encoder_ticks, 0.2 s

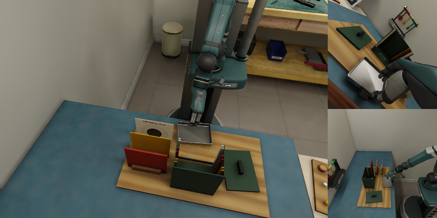R joints 10 -5 141 3 -11, 462 -65 72, 6 -13 -99, 100 -3 6, 38, tips 15 21 124, 23 73 125, 6 73 126. Torso joints 528. Base. Camera 1013 -119 757, -64 -9 -76, -17 99 3
2167,1993,3650,2083,1920,38,15,21,124,23,73,125,6,73,126,528,0,0,2048

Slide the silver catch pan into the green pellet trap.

2154,1985,3675,2043,1883,38,16,21,124,23,73,125,5,74,125,528,0,0,2048
